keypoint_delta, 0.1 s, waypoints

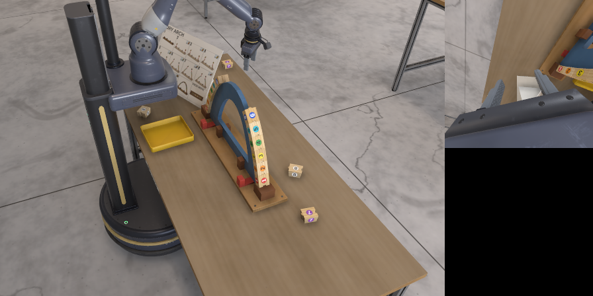R 129 905 1583, -2 99 17, -45 14 -88, 66. Base. Camera 1170, 0 67 74, 100 -1 0

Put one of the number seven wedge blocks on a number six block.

R493516536498499502508500497 B500500500
